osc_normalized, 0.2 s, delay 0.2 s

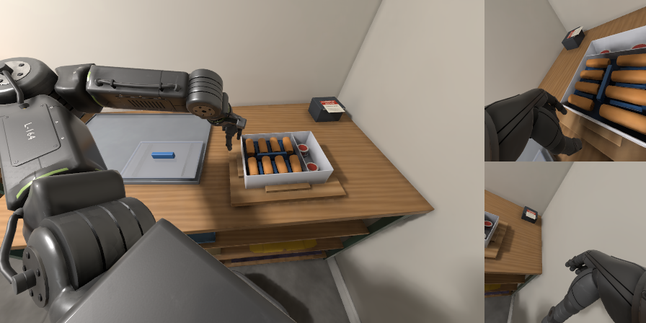R 398 -316 389, 0 0 -100, 100 0 0, 81, tips 13 -10 103, 18 89 104, 3 90 105, -11 90 102, -24 88 86. L 422 268 135, -7 -2 -100, -99 -14 8, 30, tips 13 -10 105, 13 -69 106, 5 -36 62, -8 -34 55, -18 -32 50. Base. Head 33 48. Camera 118 43 468, 56 36 -75, 54 -84 0

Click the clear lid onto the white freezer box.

[0.000, 0.000, 0.000, 0.000, 0.000, 0.000, -1.00, 0.000, 0.000, 0.000, 0.000, 0.000, 0.000, 0.000, 0.000, 0.000, 0.000, 0.000, 0.000, 0.000, 0.000, 0.000, -0.046, 0.110, 0.001, -0.005, -0.007, 0.030, 0.24, 0.000, 0.000, 0.000, 0.000, 0.000, 0.000, 0.000, 0.000, 0.000, 0.000, 0.000, 0.000, 0.000, 0.000, 0.000, 0.000, 0.000, 0.000, 0.000, 0.000]
